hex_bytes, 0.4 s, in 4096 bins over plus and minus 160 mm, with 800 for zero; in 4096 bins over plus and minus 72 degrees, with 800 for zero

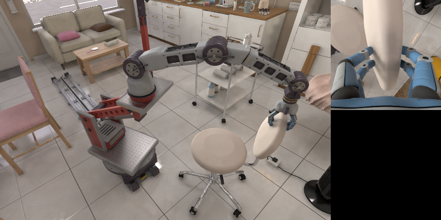R 547 738 741, 0 100 0, 87 0 -49, 54, tips 18 -35 146, 18 36 147, -18 36 147, -18 -35 147. Base. Camera 1594, -4 63 77, 100 7 0

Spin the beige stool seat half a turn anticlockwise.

C3B7588007FE80461DAFE800800800800800800800800800800800800800800800
